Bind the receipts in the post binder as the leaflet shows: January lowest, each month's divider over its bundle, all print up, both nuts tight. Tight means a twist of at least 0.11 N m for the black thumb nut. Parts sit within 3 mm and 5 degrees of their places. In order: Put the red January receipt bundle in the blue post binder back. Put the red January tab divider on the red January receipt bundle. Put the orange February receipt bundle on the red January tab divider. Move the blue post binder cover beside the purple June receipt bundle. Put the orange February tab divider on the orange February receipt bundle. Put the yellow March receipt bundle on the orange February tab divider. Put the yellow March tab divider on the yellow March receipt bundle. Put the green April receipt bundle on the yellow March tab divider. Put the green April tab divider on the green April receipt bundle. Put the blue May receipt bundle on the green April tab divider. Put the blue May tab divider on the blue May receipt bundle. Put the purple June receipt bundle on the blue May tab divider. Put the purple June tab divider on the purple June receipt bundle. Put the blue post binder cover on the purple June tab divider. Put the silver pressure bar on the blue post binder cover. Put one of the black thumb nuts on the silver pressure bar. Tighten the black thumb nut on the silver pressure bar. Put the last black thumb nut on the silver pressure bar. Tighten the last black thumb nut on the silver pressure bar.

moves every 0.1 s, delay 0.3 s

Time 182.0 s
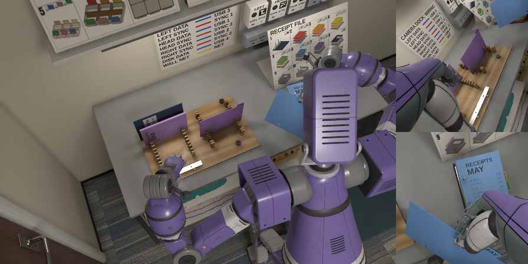C562 R595810452452563439532577555000t516540623i523553625m506552625r490542556e675770430 L471786360500600500479500402096t515512623i521394624m504394625r487393622e478799301

R527515515492515510500
R527514516492515510500
R526513518493515510500
R526513521493516510500
R526511522494515511500
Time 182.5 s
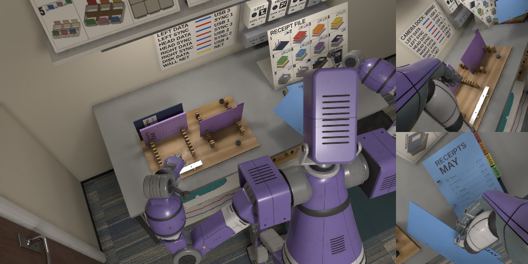C562 R609818459426542447530591529000t516540623i523553625m506552625r490542556e687774419 L471786360500600500479500402096t515512623i521394624m504394625r487393622e478799301

R526511524495515511500
R525509525496514510500
R524510525496513510500
R518513520498510508500
R512516514499507505500e495507505
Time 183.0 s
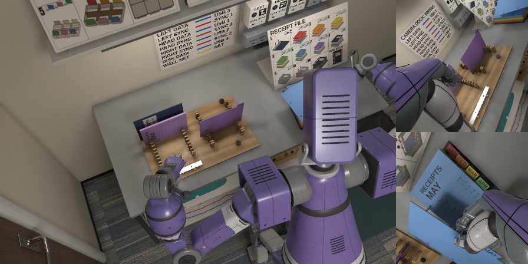C562 R622824471408520466517598510000t516540623i523553625m506552625r490542556e690777415 L471786360500600500479500402096t515512623i521394624m504394625r487393622e478799301

R506511506499504502500e497504505
R502504502e500501500
Re501499499
hold
hold
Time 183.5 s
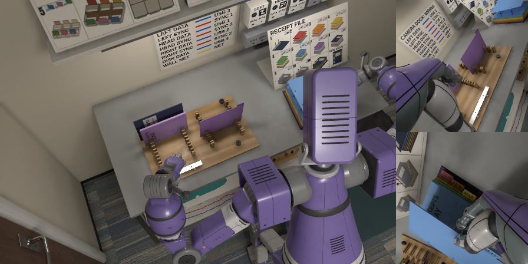C562 R630830481402507480507600503000t516540623i523553625m506552625r490542556e687781417 L471786360500600500479500402096t515512623i521394624m504394625r487393622e478800301

R502503501504499500500
R503506501508498500500
R503505501507499500500
hold
R500500500
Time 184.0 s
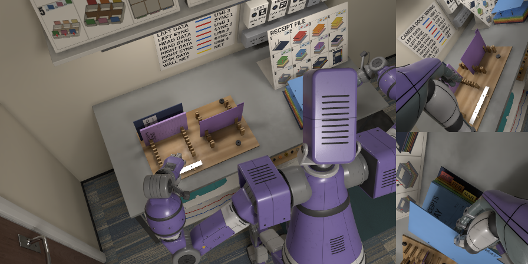C562 R630830481402508480507600505000t516540623i523553625m506552625r490542556e688781417 L471786360500600500479500402096t515512623i521394624m504394625r487393622e477800301

hold
hold
R500503500499500499500
R499506499
R499507499
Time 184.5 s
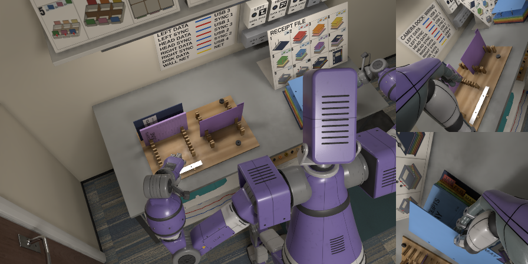C562 R631832482402509480506599512000t516540623i523553625m506552625r490542556e688781416 L471786360500600500479500402096t515512623i521394624m504394625r487393622e478800301

R500507500
R500507500
R500506500
R500504500
hold
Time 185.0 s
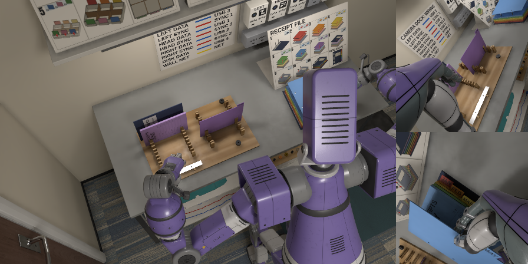C562 R631834481402509480507599511000t516540623i523553625m506552625r490542556e688782417 L471786360500600500479500402096t515512623i521394624m504394625r487393622e478800301

hold
hold
R498500500501500495500t500507498i499497499m500497498
R498501500503500491500t500499500i500499500m500499500
R497502499504500488500i500501500m500501500
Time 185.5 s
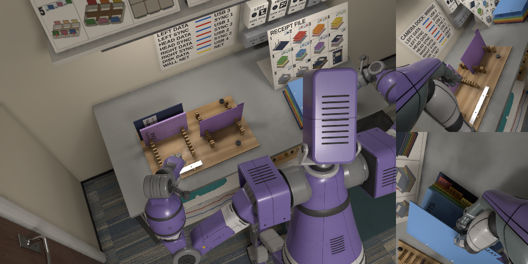C562 R631836481402509480507599511000t516540623i523553625m506552625r490542556e687783417 L471786360500600500479500402096t515512623i521394624m504394625r487393622e478800301

R496502499503500485500t500498500i500502500m500502500
R496502499503500484500t500498500i500503500m500503500
R497502499504500484500t500497500i500503500m500503500
R498502499504500485500t500497500i500503500m500504500
R497502499504500484500i500502500
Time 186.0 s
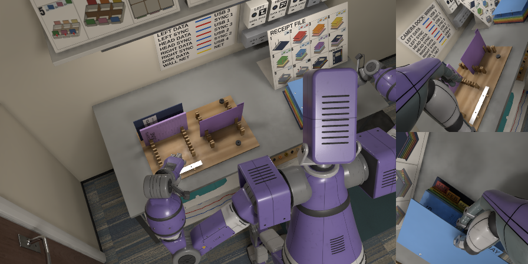C562 R630838481406529481526595516001t516538624i523555625m506554625r490542556e689780416 L471786360500600500479500402096t515512623i521394624m504394625r487393622e478800301

R497502500504500484500
R497503500504500484500
R497503499504500485500
R497502500504500486500
R502502501503500489500
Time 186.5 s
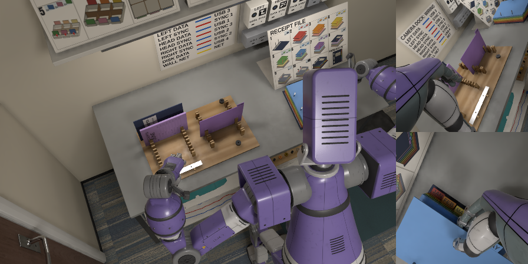C562 R629840481419556485552582524008t515535624i523559625m506558625r490542556e690777416 L471786360500600500479500402096t515512623i521394624m504394625r487393622e477800301

R508499502502500492500
R512494502501500493500
R510487502502500493500e502491499
R497479499503496491500
R482472495504491489500m500502500r500499502
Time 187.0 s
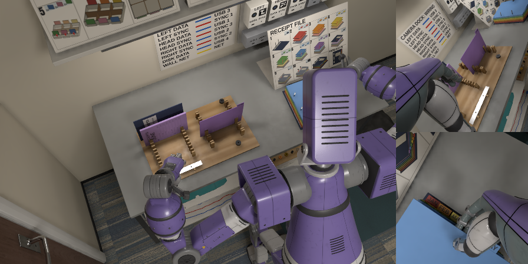C562 R631841482432572489567568529009t516535624i523559625m506558625r490542556e688776417 L471786360500600500479500402096t515512623i521394624m504394625r487393622e477800301

R466471492505485489500t500499500i500501500r500499505
R456474490506482491500t500498500i500502500m500502500r500499505
R450475490506480492500r500499506
R450476491506480493500t500498501r500499505
R448475493507480493500e472491525
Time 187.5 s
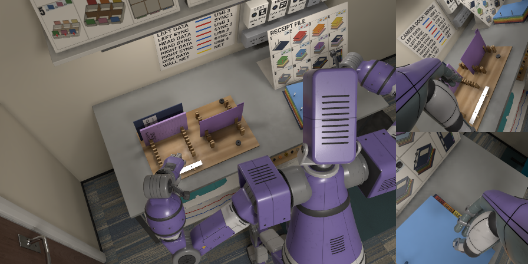C562 R624829479447584486572553545010t515535624i523559625m506560625r490541560e686772420 L471786360500600500479500402096t515512623i521394624m504394625r487393622e478800301

R449475494507481494500m500501500r500500502
R449475495507481495500
R450477495507482496500
R460481496506486497500
R470486497504490498500
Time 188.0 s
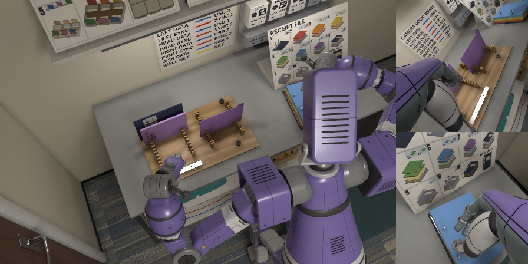C562 R598816474464592482556537574014t515532624i523561625m506561625r490540566e673769432 L471786360500600500479500402096t515512623i521394624m504394625r487393622e478800301

R484492499502495499500
R495498500501498500500
hold
R501500500
hold
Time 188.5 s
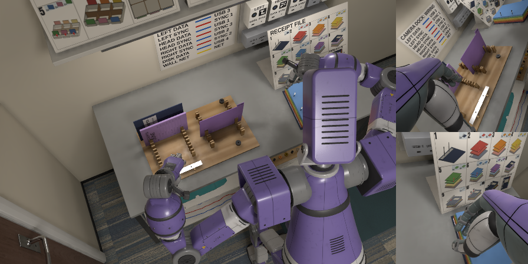C562 R582809472472594483542528586014t515532625i523561625m506562625r490540566e659765439 L471786360500600500479500402096t515512623i521394624m504394625r487393622e478800301

B500503500
B499508500
B498515500
B498520500
B497525500
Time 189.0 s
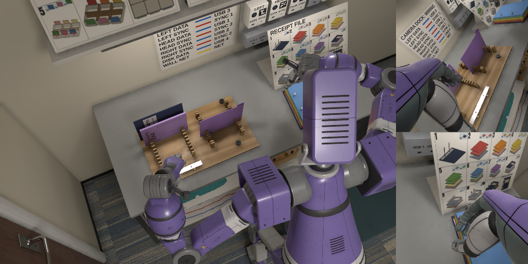C562 R582809472471594483541528587014t515532625i523561625m506562625r490540566e658765439 L471786359500600500479500402096t515512623i521394624m504394625r487393622e477800301

B497529500
B496533499
B496535499
B496536500
B496537500
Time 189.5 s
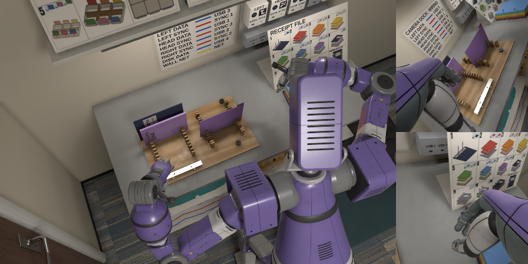C562 R571809466471594483541528587014t515532625i523561625m506562625r490540566e648765434 L459786354499600500479500402096t515512623i521394624m504394625r487393622e467800296

B496536500
B496534499
B496531500
B496528500
B497524500
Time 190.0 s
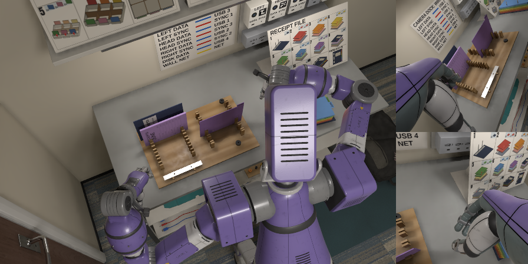C562 R553809458471594483542528587014t515532625i523561625m506562625r490540566e631765426 L441786346500600500479500402096t515512623i521394624m504394625r487393622e449800289

B498519499
B499513500
B499507500
hold
hold
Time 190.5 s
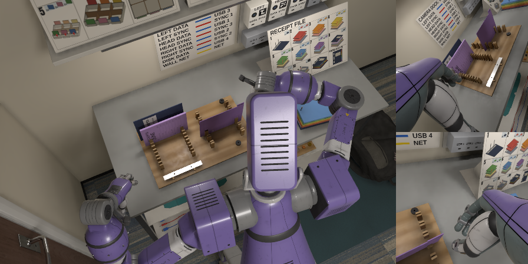C562 R541808452471594484542528587014t515532625i523561625m506562625r490540566e618765420 L429786341500600500478500402096t515512623i521394624m504394625r487393622e436800283

hold
hold
hold
hold
hold
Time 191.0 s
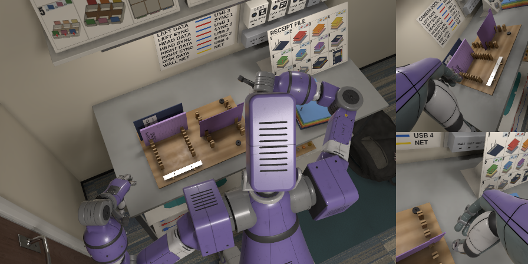C562 R540809452471594483542528586014t515532625i523561625m506562625r490540566e617765419 L429786341500600500478500402096t515512623i521394624m504394625r487393622e435800282

R487501499502496499500
R471503498504491499500
R456504497506487499500
R449504496508484498500
R445504494508483498500
R444503494508484500500
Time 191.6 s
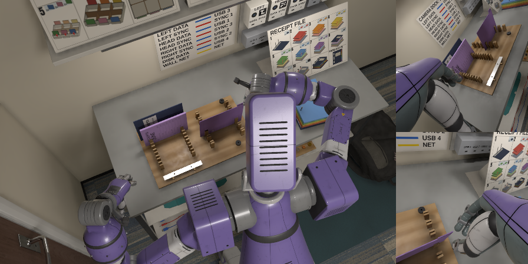C562 R535809452473595484536525590014t515532625i523561625m506562625r490540566e612765421 L429786340500600500478500402096t515512623i521394624m504394625r487393622e435800282

R445503494508485501500
R444503493508485501500
R444502492508485501500
R444502491508485502500
R445501491507485502500
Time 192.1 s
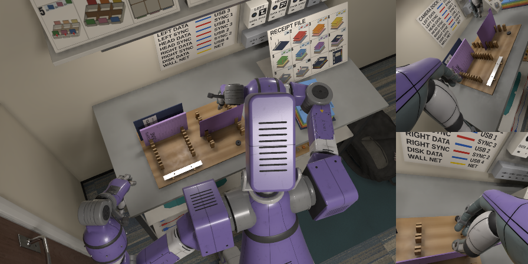C562 R506811448478597491509512599014t515532625i523561625m506562625r490540566e591766425 L428786340500600500478500402096t515512623i521394624m504394625r487393622e435800282

R446501490507486503500
R446501489507486503500
R445501487507486504500
R446501487506487504500
R449503487506487504500
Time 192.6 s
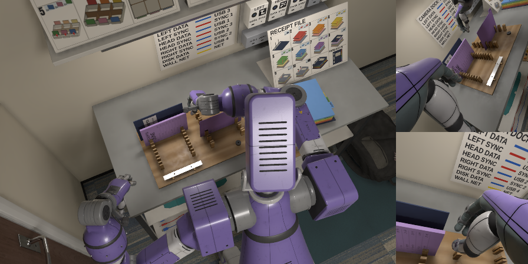C562 R477812443477597497482498598014t515532625i523561625m506562625r490540566e569767423 L428786340500600500478500402096t515512623i521394624m504394625r487393622e435800282

R463511490504490503500
R480517495502495502500
R493513499
R498506500501499501500
hold
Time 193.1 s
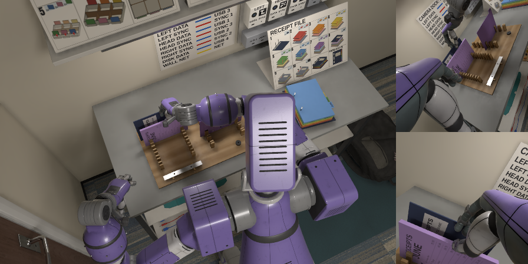C562 R451814435472596501460488591014t515532625i523561625m506562625r490540566e550769416 L428786340500600500478500402096t515512623i521394624m504394625r487393622e435800282

hold
hold
hold
hold
R501500500
hold
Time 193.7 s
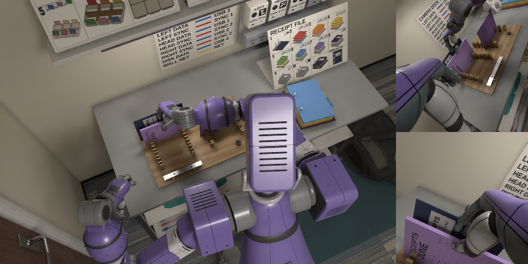C562 R449818435471596502458486590014t515532625i523561625m506562625r490540566e549772415 L428786340500600500478500402096t515512623i521394624m504394625r487393622e435800282

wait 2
R500507500t500502499i500501500
R500513500t500507498i500498499m500498499r500500499
R500516500t500502500i500501500m501500500r500500501
R500513500t500506499i500498500m500498499r500500499
R500509500t501509497i499496499m500496498r500500497
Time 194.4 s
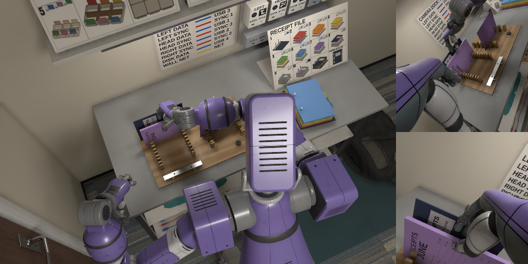C562 R449819435471596502458486590014t515533624i523561625m506562625r490540566e550772415 L428786340500600500478500402096t515512623i521394624m504394625r487393622e435800282

Rt501513495i499493498m499494497r500500497
Rm500495498r500500497
Rt501509497r500500497
Rt501511496i499493498m500494498
Rt502519492i498489496m499490496r500500497
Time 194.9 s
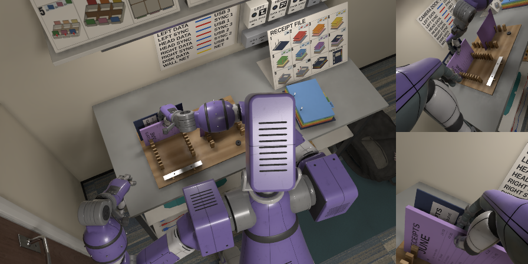C562 R449824435471596501458486590004t516540622i523559624m506559623r490540563e549775414 L428786340500600500478500402096t515512623i521394624m504394625r487393622e435800282

Rt502520491r500501497
Rt502521491i498489496m499490496
R500498500499501500500r500501498
R500486501496501499500i499488496r500501498
R499472502493500497500t503522490m500489495
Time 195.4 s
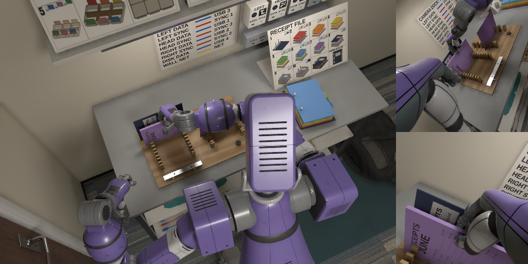C562 R449824435471596501458486590003t515541622i523558624m506558624r490541558e549775414 L428786340500600500478500402096t515512623i521394624m504394625r487393622e435800282

R499459502492500496500
R499451501492501497500
R501445497495505498500
R503444492498510499500e495461494
R504444489500513500500e493457491 Le500500500
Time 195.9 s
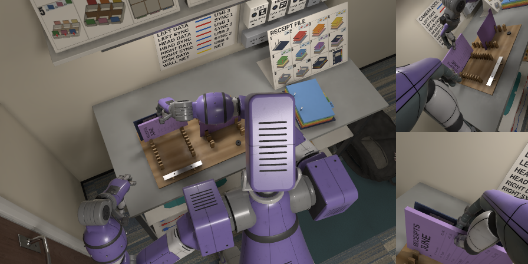C562 R449812435475597492459497591002t515540623i524558625m507558624r490542556e548769414 L428786341500600500478500402096t515512623i521394624m504394625r487393622e435800282

R504447489500513500500e493459488
R503455491500511500500e492462486
R503466494500509500500
R502480497
hold
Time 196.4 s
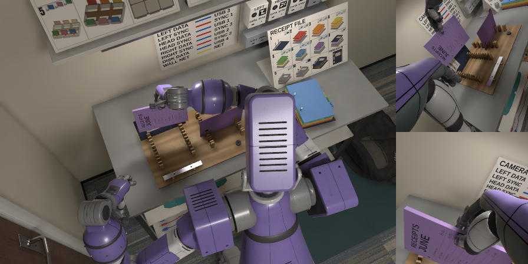C562 R451783431475597494477500597002t515540623i524558625m507558624r490542556e545749410 L428786340500600500478500402096t515512623i521394624m504394625r487393622e435800282

hold
R500500500
hold
B500497500
B501492500
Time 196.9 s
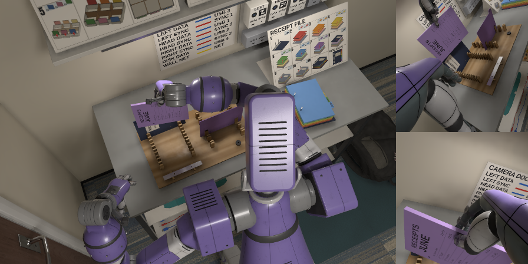C562 R451777430474597496483500598002t515540623i524558625m507558624r490542556e544742407 L428786341500600500478500402096t515512623i521394624m504394625r487393622e435800282

B501486500
B502481500
B502476500
B503472499
B503468499
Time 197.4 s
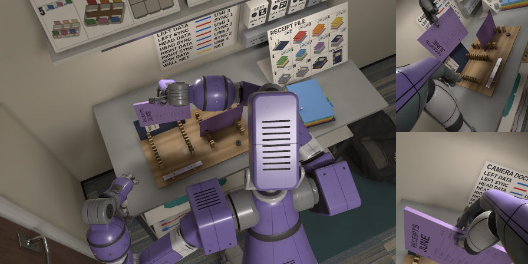C562 R455777431475597496482500598002t515540623i524558625m507558624r490542556e546742408 L432786342500600500478500402096t515512623i521394624m504394625r487393622e437800283

B503465499
B504464500
B504464500
B504463500
B503465499
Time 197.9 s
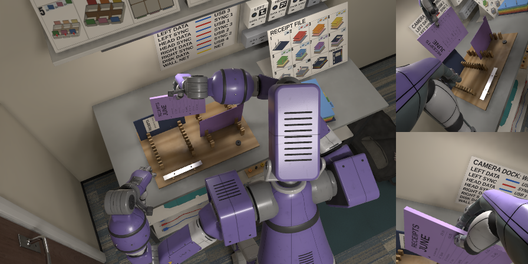C562 R471777438474597496483500598002t515540623i524558625m507558624r490542556e561742414 L447786349500600500478500402096t515512623i521394624m504394625r487393622e452800289

B503467499
B503469500
B503472500
B502476500
B501481499
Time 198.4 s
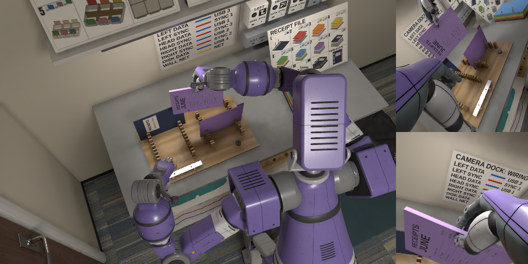C562 R488777446474597496483500599002t515540623i524558625m507558624r490542556e578742422 L465786356500600500478500402096t515512623i521394624m504394625r487393622e469800297

B501488500
B501493500
hold
hold
hold
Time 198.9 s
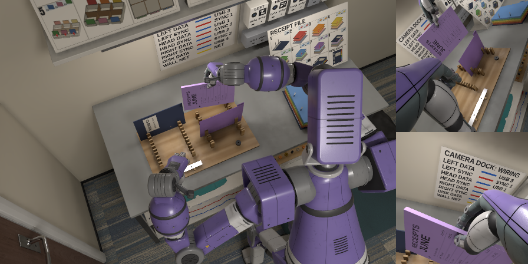C562 R498776450474597496483500599002t515540623i524558625m507558624r490542556e589742427 L474786360500600500478500402096t515512623i521394624m504394625r487393622e480800302

Rt504522490m499488494r500501499
hold
hold
hold
R514501499497503500500
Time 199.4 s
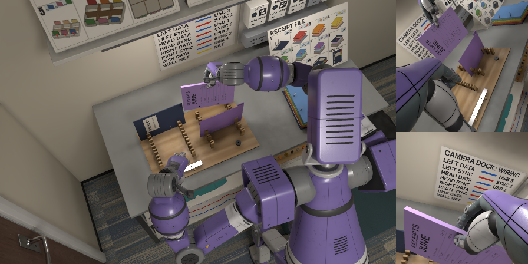C562 R498777450474597496483500599002t516540623i524558625m507557624r490543556e590742427 L474786361500600500478500402096t515512623i521394624m504394625r487393622e480800302

R529504499493506500500
R544506499490508500500e535495518
R552507499487510499500e543492517
R556508498486511499500
R557509497485512500500
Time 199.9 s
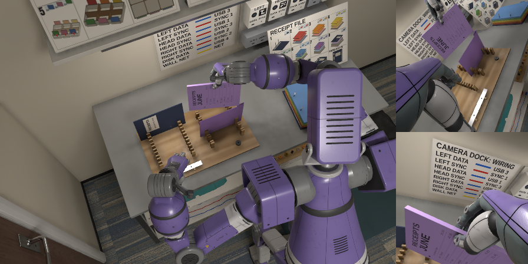C562 R506778449474596491489506599002t516540623i524558625m508557624r490543555e595742430 L474786361500600500478500402096t515512623i521394624m504394625r487393622e480800302

R557509497484512501500
R559509498484513501500
R557513498484513502500
R556518498484514503500
R554522498484514504500
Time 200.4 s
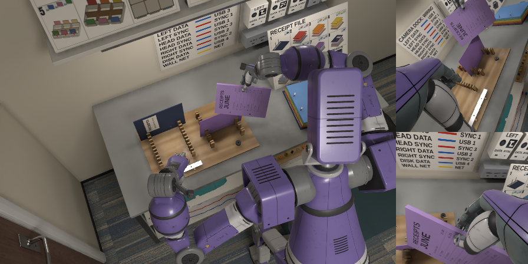C562 R535782449469591473509531595002t516540623i524558625m508557624r490543555e620742440 L474786361500600500478500402096t515512623i521394624m504394625r487393622e480800302

R555525499483514506500
R553527500483514507500
R551528502484515507500
R548528503485514508500
R546527505486514509500
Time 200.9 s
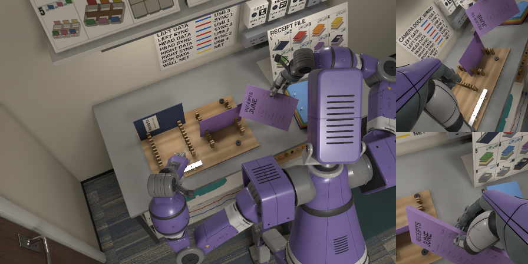C562 R564793448454578458528558577002t516540623i524557625m508557624r490543555e649753442 L474786361500600501478500402096t515512623i521394624m504394625r487393622e480800302

R545526507486515510500
R542524509487515510500
R540523512488514511500
R538521514490514511500
R537520515490514511500
